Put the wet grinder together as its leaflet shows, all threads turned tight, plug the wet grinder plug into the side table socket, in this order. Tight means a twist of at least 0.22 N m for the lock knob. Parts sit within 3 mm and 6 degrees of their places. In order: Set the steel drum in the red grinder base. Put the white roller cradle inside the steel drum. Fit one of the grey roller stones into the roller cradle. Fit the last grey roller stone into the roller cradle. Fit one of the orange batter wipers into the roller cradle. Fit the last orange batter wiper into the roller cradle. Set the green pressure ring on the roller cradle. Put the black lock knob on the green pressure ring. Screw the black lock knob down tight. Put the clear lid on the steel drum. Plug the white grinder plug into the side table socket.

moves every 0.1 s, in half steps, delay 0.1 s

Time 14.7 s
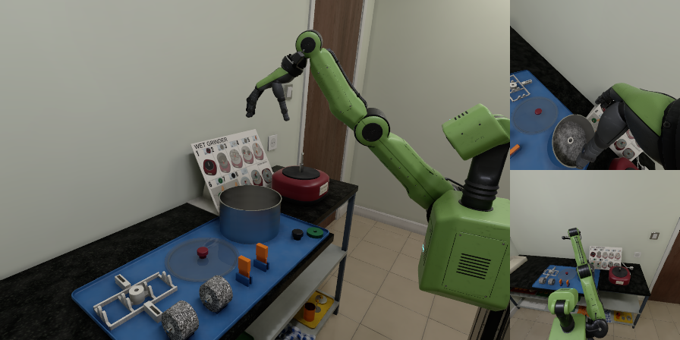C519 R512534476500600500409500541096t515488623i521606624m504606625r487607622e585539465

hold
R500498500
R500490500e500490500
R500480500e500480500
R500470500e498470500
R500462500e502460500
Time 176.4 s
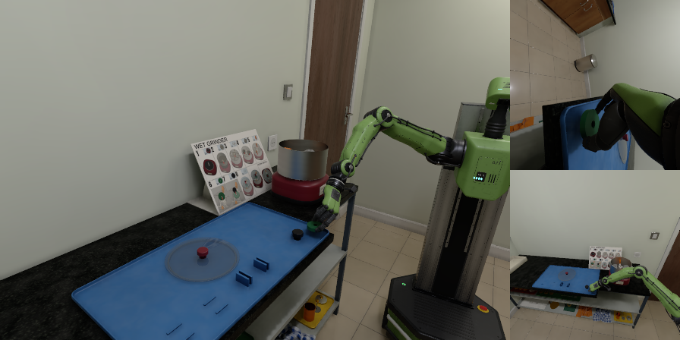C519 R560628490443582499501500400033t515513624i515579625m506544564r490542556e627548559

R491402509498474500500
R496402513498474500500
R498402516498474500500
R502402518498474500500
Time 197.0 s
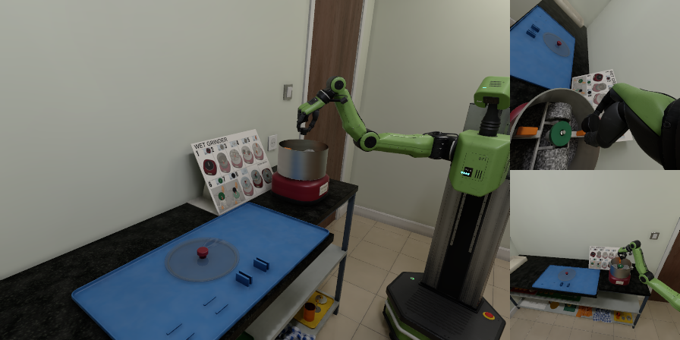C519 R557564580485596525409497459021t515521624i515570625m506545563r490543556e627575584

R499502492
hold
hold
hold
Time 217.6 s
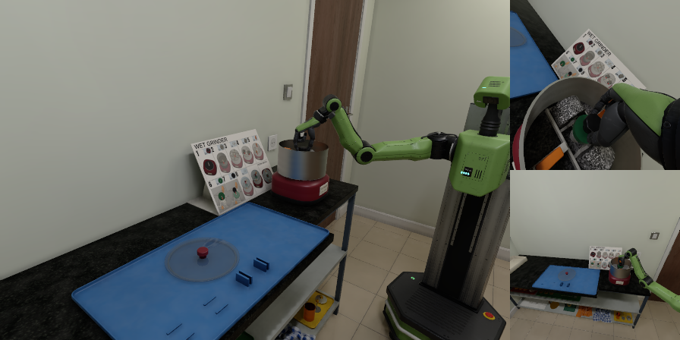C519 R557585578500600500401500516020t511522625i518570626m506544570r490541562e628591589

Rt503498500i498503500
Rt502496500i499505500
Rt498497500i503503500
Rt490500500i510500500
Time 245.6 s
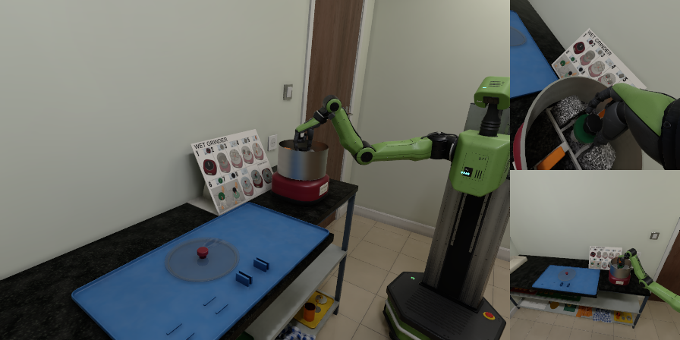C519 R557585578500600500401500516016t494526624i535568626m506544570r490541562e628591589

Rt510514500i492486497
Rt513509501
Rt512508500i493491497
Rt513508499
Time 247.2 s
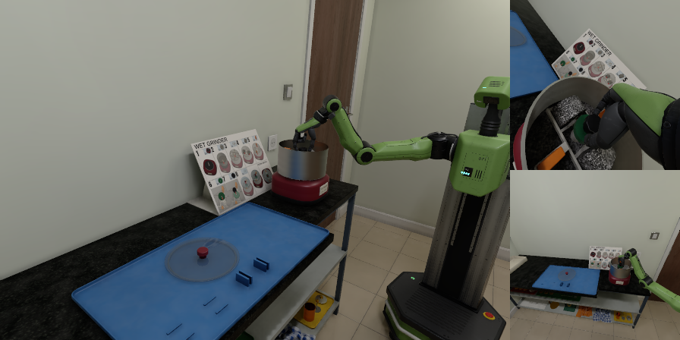C519 R557585578500600500401500516027t513518624i517575625m506544570r490541562e628591589

Rt482510500i517492500
Rt489510500i510491500
Rt500512500i501489499
Rt508514500i493487498
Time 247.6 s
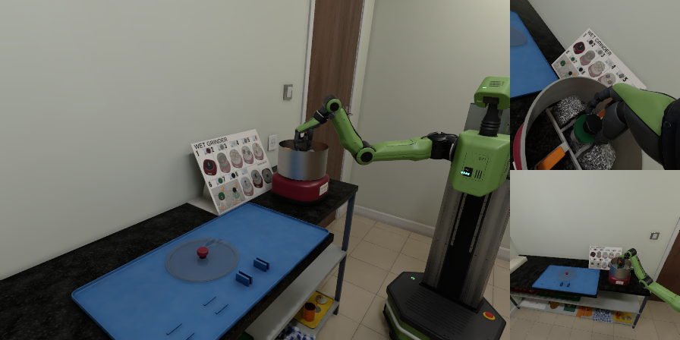C519 R557585578500600500401500516013t494527624i535566626m506544570r490541562e628591589

Rt511514499i492486496
Rt512509500i493490497
Rt513508500i493491497
Rt514508499i492492497
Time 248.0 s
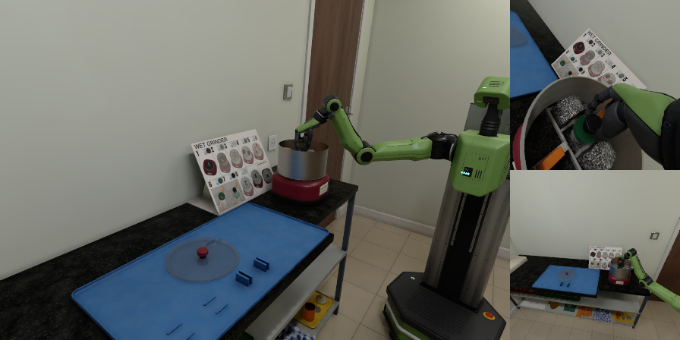C519 R557585578500600500401500516009t497530625i533562625m506544570r490541562e628591589

Rt514509498i491492496
Rt515510497i491491496
Rt515511497i491490496
Rt514513497i492489497
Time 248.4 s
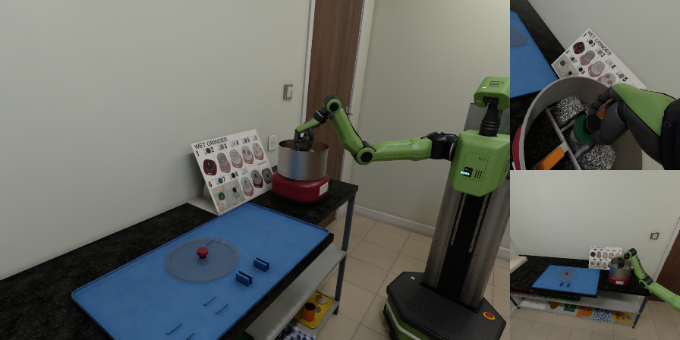C519 R557586578500600500401500516017t505524625i525568625m506544570r490541562e628591589

Rt513515496i493488497
hold
Rt504499499i497502500
Rt501496500i499505500
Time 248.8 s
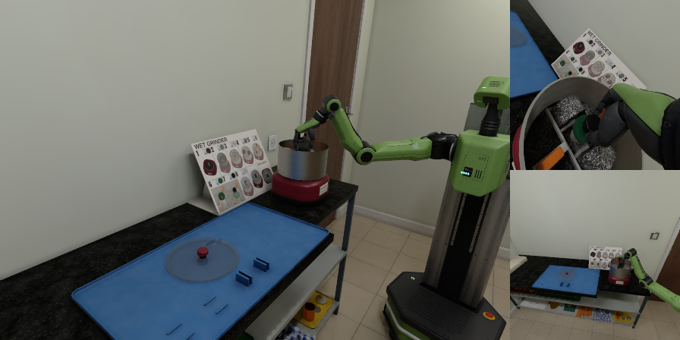C519 R557586578500600500401500516021t514522625i515571626m506544570r490541562e628591589

Rt500496500i501505500
Rt493499500i507502500
Rt485503500i514497500
R500502500t481508500i518492500
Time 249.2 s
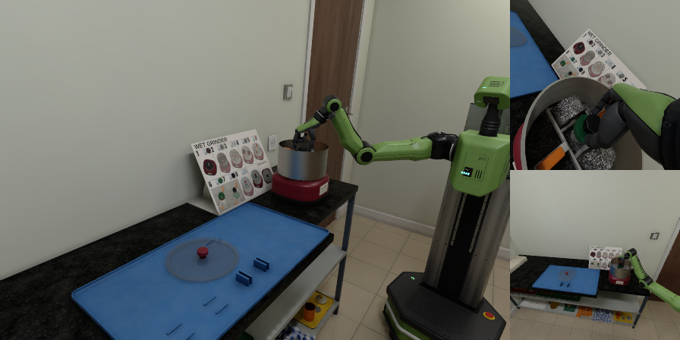C519 R557585578500600500401500516027t513518625i517575626m506544570r490541562e628591589

Rt486510500i513491500
Rt496511499i505491499
Rt506513500i496488498
Rt510514500i492486497
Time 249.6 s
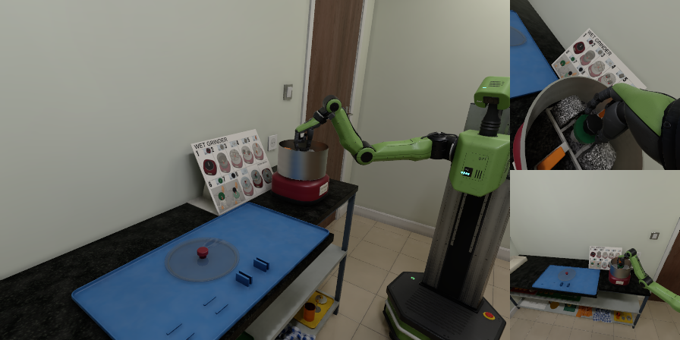C519 R557586578500600500401500516010t495529624i535564625m506544570r490541562e628591589

Rt512509500i493490497
Rt512509500i493491497
Rt513508499i492491497
Rt514509499i492492497
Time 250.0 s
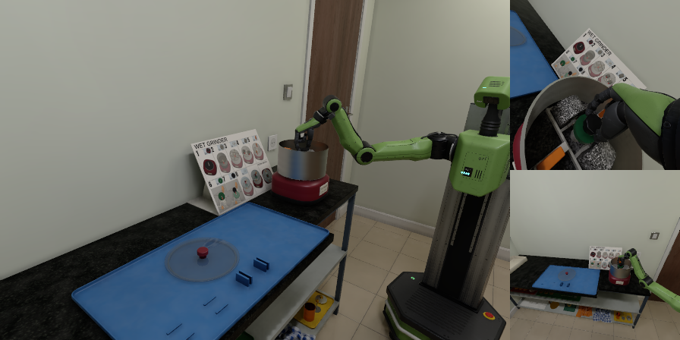C519 R557586578500600500401500516009t498529625i532563625m506544570r490541562e628591589

Rt515510497i491491496
Rt515511497i491490496
Rt514512496i491489496
Rt513514496i492488496
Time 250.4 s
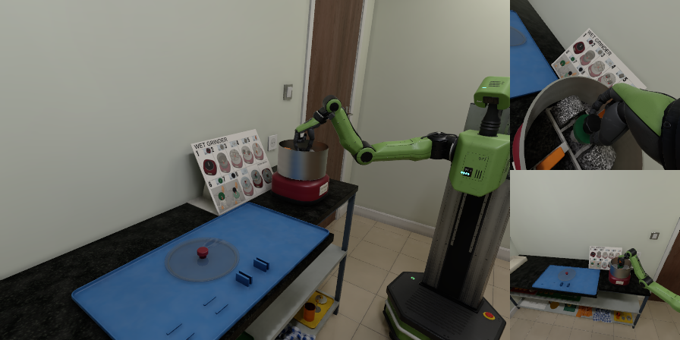C519 R557586578500600500401500516018t506523625i523569626m506544570r490541562e628591589

Rt512515496
Rt505500500i497502500
Rt502498500i499504500
Rt501496499i500505500
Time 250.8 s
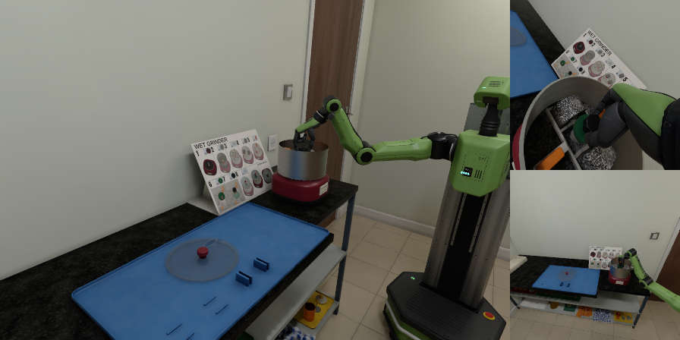C519 R557586578500600500401500516022t515521625i515572625m506544570r490541562e628591589

Rt496498500i504503500
Rt488501500i512500500
Rt481506500i517494500
Rt482510499i516491500
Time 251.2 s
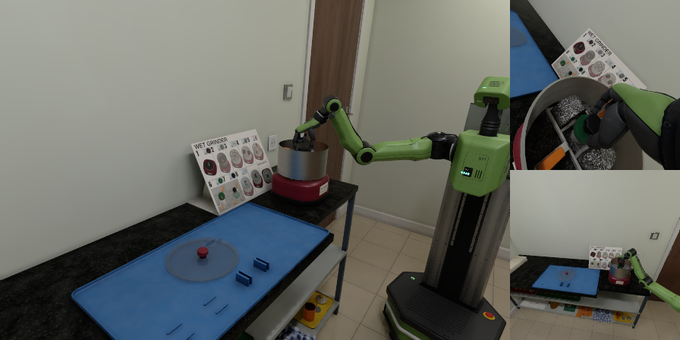C519 R557586578500600500401500516025t507519624i524575625m506544570r490541562e628591589

Rt491510500i508491500
Rt502512500i499489499
Rt510514500i493486497
Rt511514499i492487496
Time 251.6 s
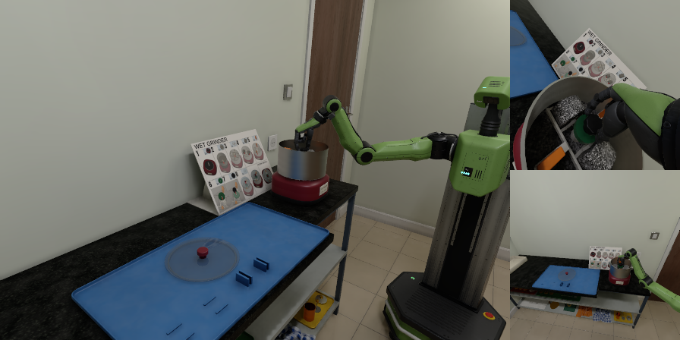C519 R557586578500600500401500516009t495530624i534563625m506544570r490541562e628591589

Rt512509500i493491497
Rt513508500i493491497
Rt514508499i492492497
Rt515509498i491492496
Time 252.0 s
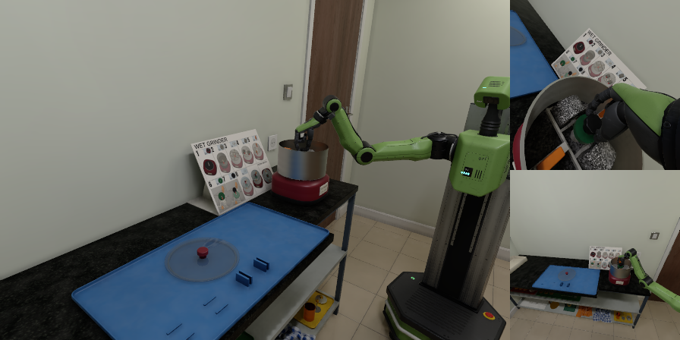C519 R557586578500600500401500516010t498529625i531564625m506544570r490541562e628591589

Rt515510497i490491496
Rt515512497i491490497
Rt514514497i492489497
Rt512515496i494488497
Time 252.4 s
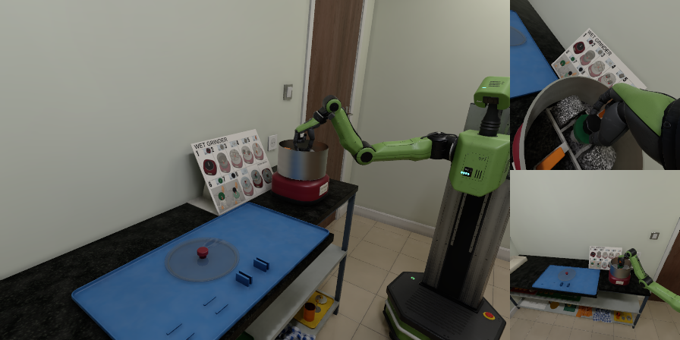C519 R557586578500600500401500516019t508523625i521569626m506544570r490541562e628591589

Rt510516496
Rt503499499i498503500
Rt501496499i499506500
Rt498496500i502505500
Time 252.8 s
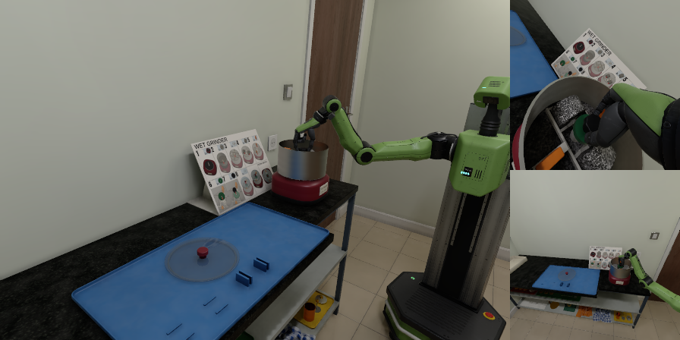C519 R557586578500600500401500516022t515521624i515572626m506544570r490541562e628591589

Rt492499500i509502500
Rt484504500i516496500
Rt482509500i518492500
Rt487510500i511491500
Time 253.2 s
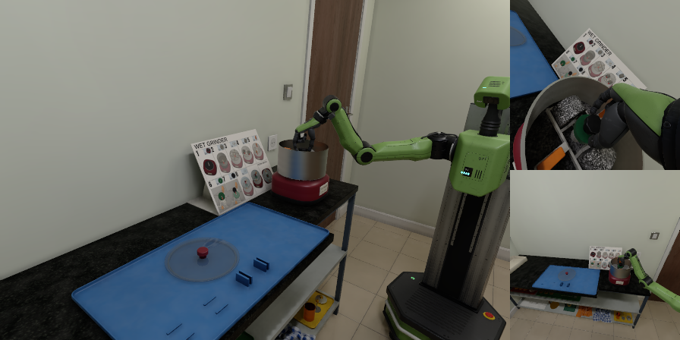C519 R557586578500600500401500516023t503520624i528573626m506544570r490541562e628591589

Rt498511500i503490499
Rt507514500i494487498
Rt511514499i492486496
Rt512509500i493490497
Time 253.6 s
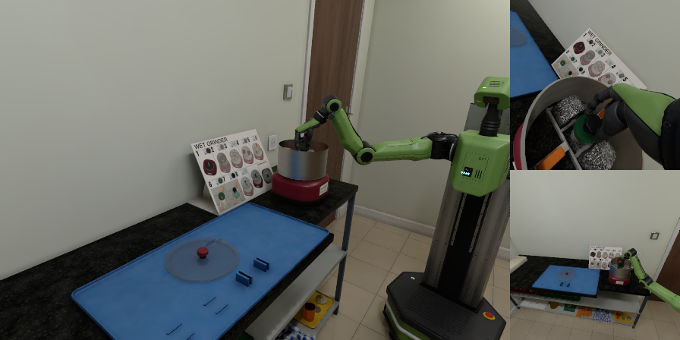C519 R557586578500600500401500516008t496530625i533562625m506544570r490541562e628591589

Rt512508500i493491497
Rt513509499i492492497
Rt514510498i492492496
Rt514510497i491491496
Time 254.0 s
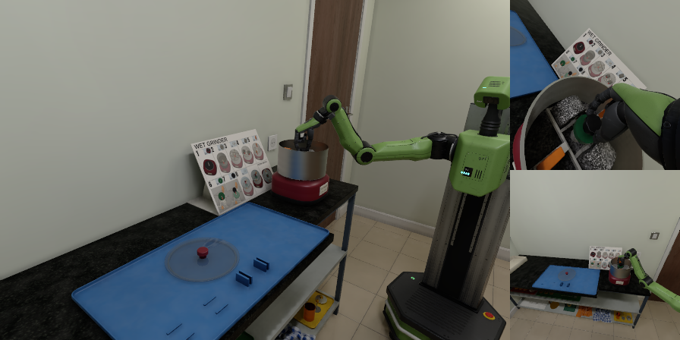C519 R557586578500600500401500516013t500527625i530565625m506544570r490541562e628591589

Rt515512497i491491497
Rt515513497i492490497
Rt513515496i493488497
Rt511516496
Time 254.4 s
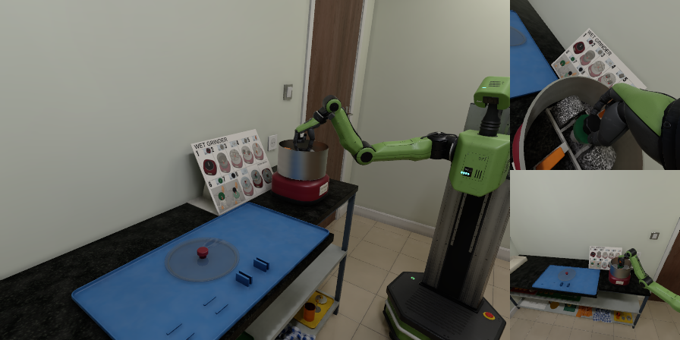C519 R557586578500600500401500516020t510522625i520569626m506544570r490541562e628591589

Rt504500499i497502500
Rt501497499i499505500
Rt500496500i500506500
Rt495498500i506503500
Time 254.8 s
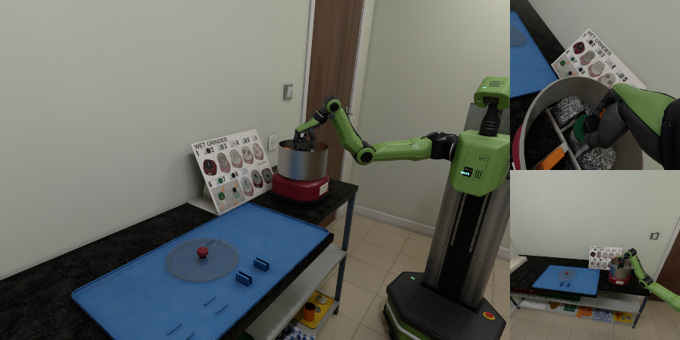C519 R557586578500600500401500516024t515520624i515573626m506544570r490541562e628591589

Rt487502500i513498500
Rt482507500i518493500
Rt483510499i514491500
Rt493511500i506491500
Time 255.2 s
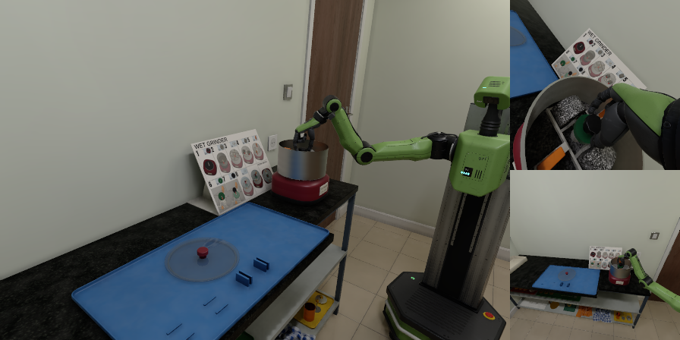C519 R557586578500600500401500516021t499522625i531571626m506544570r490541562e628591589

Rt504513500i498488498
Rt511514500i493486497
Rt513509500i493490497
Ri493491497
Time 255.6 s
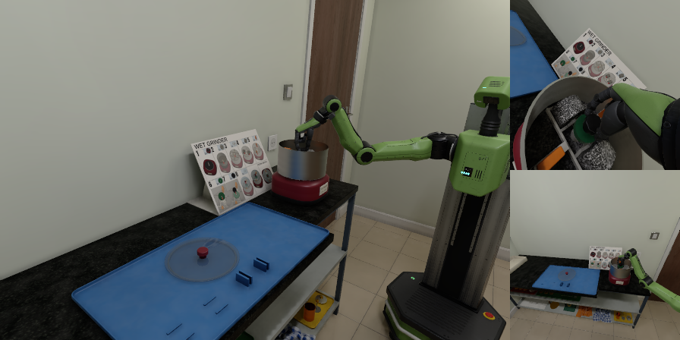C519 R557586578500600500401500516008t497531624i533562625m506544570r490541562e628591589

Rt512508500i492491497
Rt513509499i492492497
Rt514509498i491492497
Rt515510497i491491496
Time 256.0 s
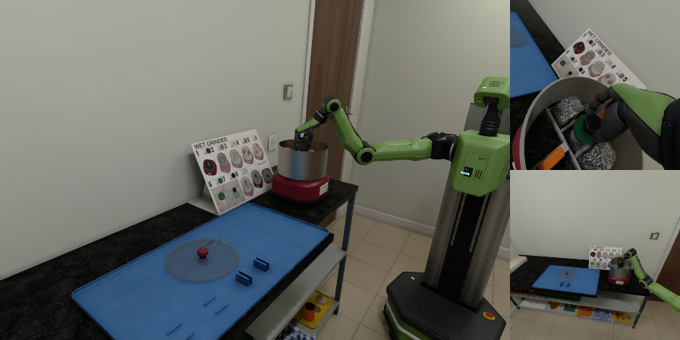C519 R557586578500600500401500516012t500528625i530565626m506544570r490541562e628591589

Rt515511496i492490496
Rt514513496i493489496
Rt513515497i494488497
Rt507500500i495502500
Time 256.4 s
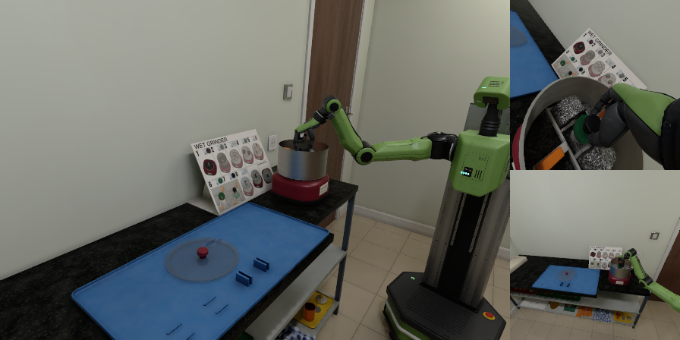C519 R557586578500600500401500516019t508522624i520569625m506544570r490541562e628591589

Rt505498500i497505500
Rt505496500i499506500
Rt499497500i502504500
Rt490500500i510500500
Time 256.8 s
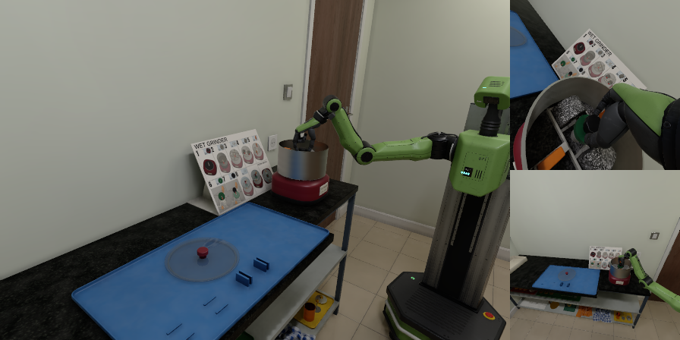C519 R557585577500600500401500516024t514520624i515574625m506544570r490541562e628591589

Rt483505500i517495500
Rt482510500i517491500
Rt489510500i510491500
Rt500512500i501489499
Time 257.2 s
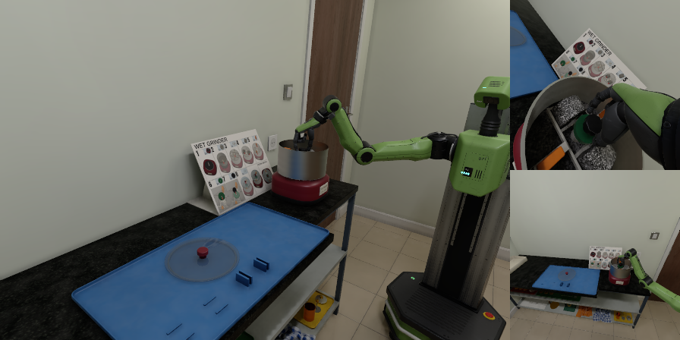C519 R557586578500600500401500516020t498522625i532571626m506544570r490541562e628591589

Rt509514500i494487498
Rt511514499i491486496
Rt512509500i493491497
Rt513508500i493491497
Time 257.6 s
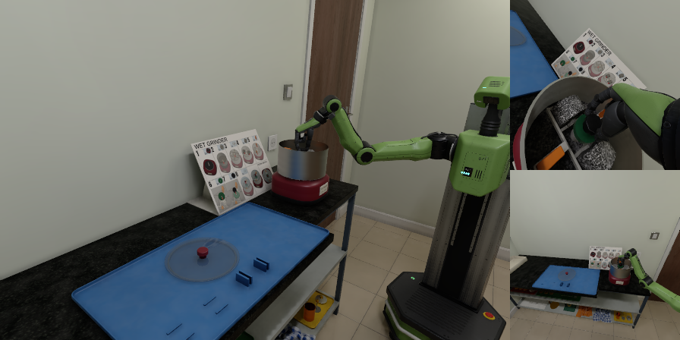C519 R557586578500600500401500516008t496531624i533562625m506544570r490541562e628591589

Rt514508499i492492497
Rt515508499i491492497
Rt517509498i491492496
Rt518510497i491492496
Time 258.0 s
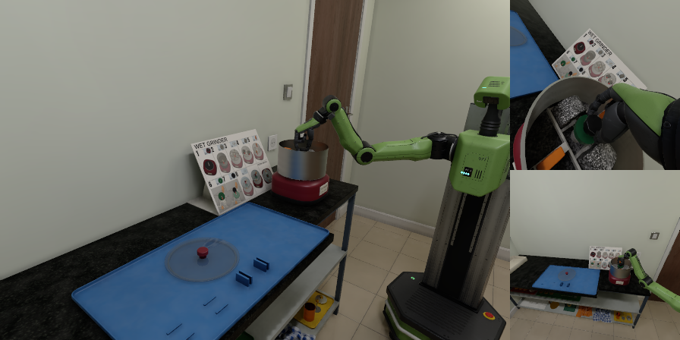C519 R557586577500600500401500516013t498527624i527564625m506544570r490541562e628591589

Rt519512498i492491497
R504498503500502500500t519513497i493491497
Ri495490497
R504500503t513511498i497492498
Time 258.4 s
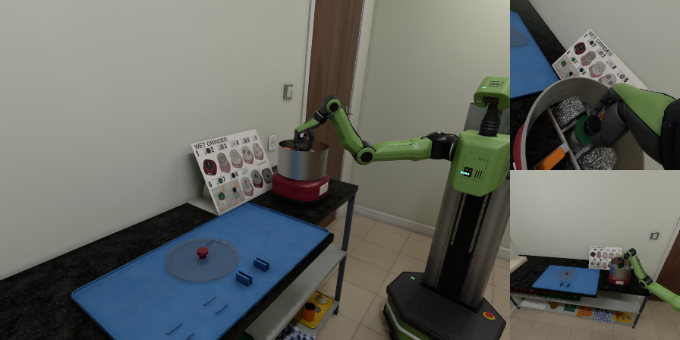C519 R556586577500600500401500515018t503523623i519568625m506544570r490541562e628591589

Rt512502500i497501499
Rt511496501i497507500
Ri498507500
Rt504497500
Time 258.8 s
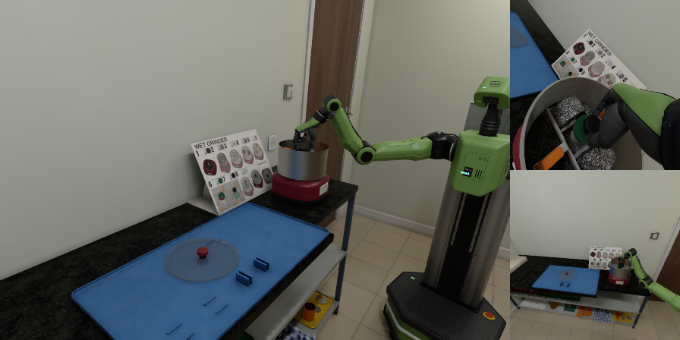C519 R557585578500600500401500516024t513520624i515573625m506544570r490541562e628591589

hold
hold
hold
Rm500500502r500500501
Ri501500500m500499504r500499504
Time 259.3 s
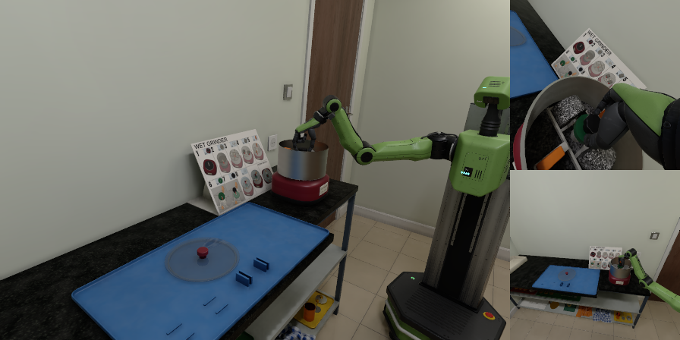C519 R557586578500600500401500516027t515518624i514576625m506544570r490541562e628591589

Rr500499504
R500500500504496500500t500497500i501502500
R500500500510484499500i500502500
R502502498516476498500
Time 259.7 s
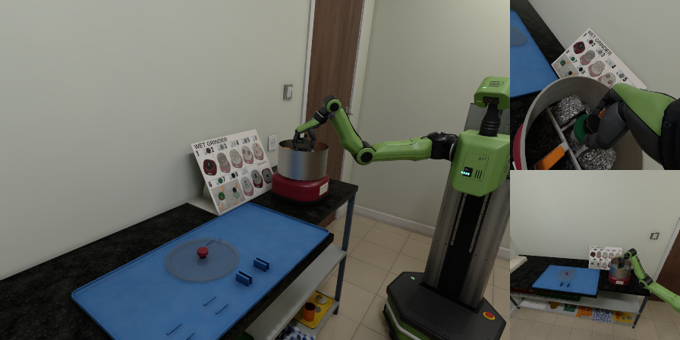C519 R557586578500600501401500515028t515517624i515576625m506543574r490540566e628591589

R501500496520470500500
R501500496520470502500
R501500496520470502500
R501500496518476502500
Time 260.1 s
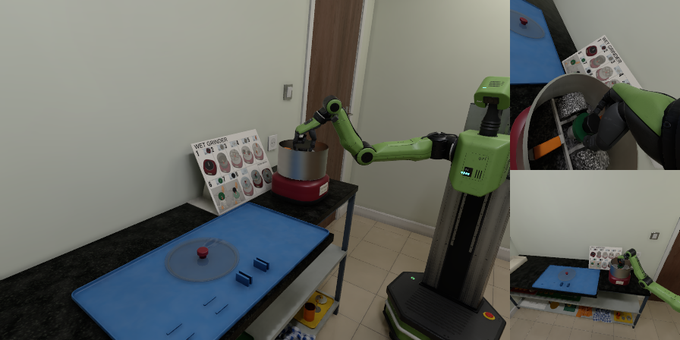C519 R557586578499599514400500496030t515515624i515578625m506543574r490540566e628592588

hold
hold
R500500500500500500500
Rt500505500i500495500
hold
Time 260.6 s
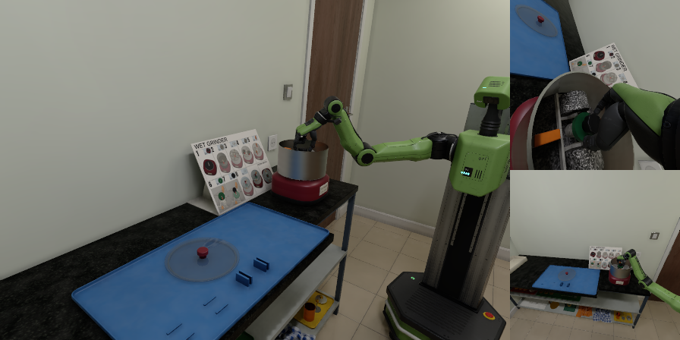C519 R557586578497597522401500485030t515515624i515578625m506543574r490540566e628592587

hold
Rt500504500i500496500
Ri500496500
Ri500501500
Rt500511498i501488497m500500499r500500499
Rt502529491i504470490m500500497r500500497
Rt505543481i507456479
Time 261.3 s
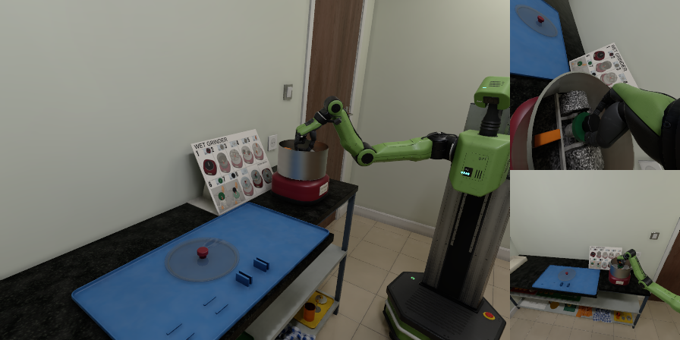C519 R557586578497597522401500485020t515522624i515571625m506543573r490540565e628592587

Rt505544480m500500497r500500497
Rt505545480i507456478m500500497r500500497
Rm500500497
Rm500500497r500500497
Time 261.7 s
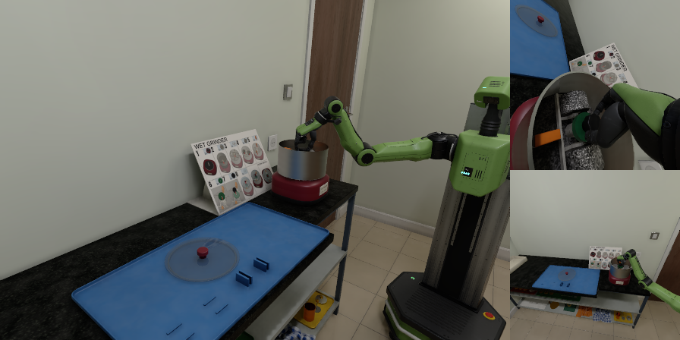C519 R557586577497597522401500485018t515524624i516571625m506543569r490540561e628592587

Rm500500497
Ri507455477m500500497r500501497
hold
Rm500501497r500501498
R498500502
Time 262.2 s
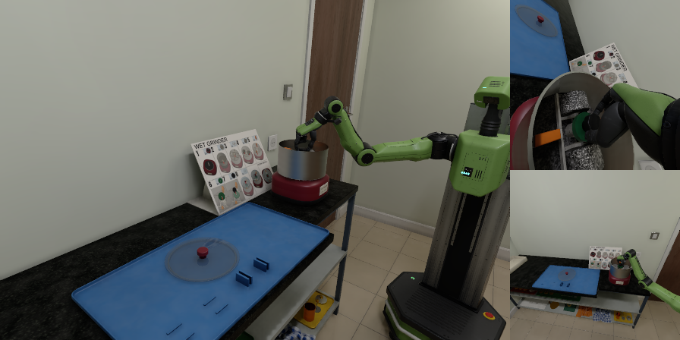C519 R557586577497597522401500485018t516524624i516571625m506543565r490541558e628592587

hold
Rm500501499r500501499
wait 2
R496502502496504500500
R496500502492510499500
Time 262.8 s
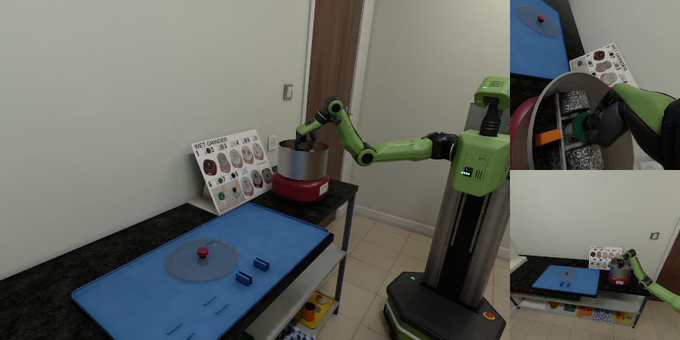C519 R557586578497597522401500485019t516524624i516571625m506545563r490543556e628592587

R496500502490512499500
R497502504492512499500
R497500504492512499500
R497500504490514499500
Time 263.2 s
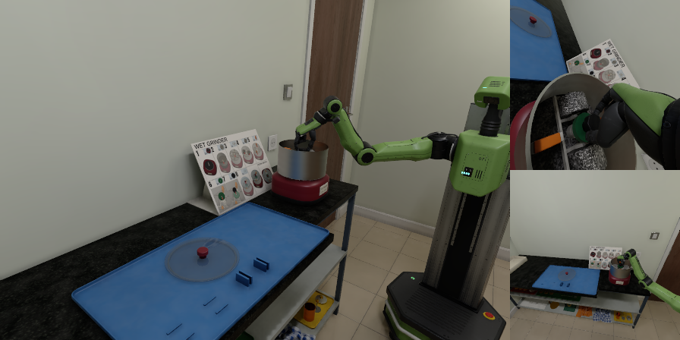C519 R557586577499599517400500492019t514524624i516570625m506545562r490543556e628592588

R497500504490514501500t508544479i507456478r500501500
R499500506490514501500
R499500506490514501500
R499500506490514501500
